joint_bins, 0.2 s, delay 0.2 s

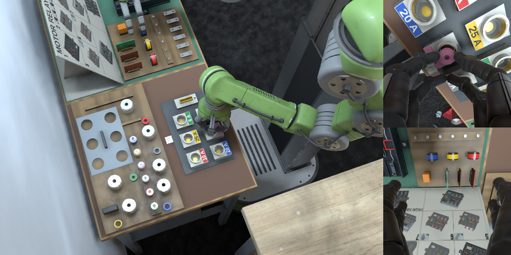R joints 22 -33 90 60 112 156 1, 415 -330 209, 0 0 -100, 0 100 0, 126, tips 18 -74 147, 18 74 147, -18 74 147, -18 -74 147. L joints -38 -39 46 98 132 132 -40, 279 40 58, 0 0 -100, 87 -50 0, 18, tips 18 16 146, 18 -18 146, -18 -7 144, -18 8 144. Torso joints 775. Base. Camera 513 488 1261, -13 -35 -93, -94 33 1

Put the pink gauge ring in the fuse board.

128 128 128 128 128 128 128 255 128 128 128 128 128 128 128 128 128 128 128 128 128 128 128 128 128 128 128 7 128 129 128 128 126 128 128 128 128 128 128 128 128 128 128 128
